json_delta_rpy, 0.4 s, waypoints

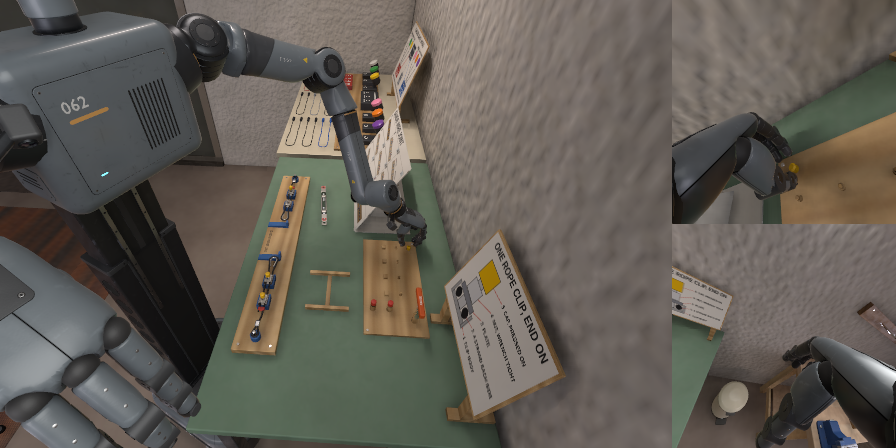R 477 -283 532, 0 0 -100, 100 0 0, 96, tips 17 -13 122, 29 106 123, 6 107 125, -18 107 121. L 542 457 45, 0 1 -100, -78 -63 0, 24, tips 16 -27 124, 25 -67 125, 6 -67 125, -13 -40 67. Base. Camera 671 -299 794, -34 65 -68, 88 47 2

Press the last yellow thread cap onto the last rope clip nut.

{"right": {"position": {"x": -0.3, "y": -0.1, "z": 0.1}}, "left": {"position": {"x": 0.8, "y": -0.1, "z": -19.7}, "rotation": {"roll": 0.0, "pitch": -0.1, "yaw": 0.0}, "grip": 0.24, "thumb": {"thumb_x": 0.1, "thumb_y": 0.3, "thumb_z": -0.5}, "index": {"index_x": 0.4, "index_y": -0.7, "index_z": -0.4}, "middle": {"middle_x": 0.0, "middle_y": -0.1, "middle_z": 0.0}, "ring": {"ring_x": -0.2, "ring_y": 0.0, "ring_z": 0.1}}, "base": {"forward": 0.0, "left": 0.1, "turn_left": 0.0}}
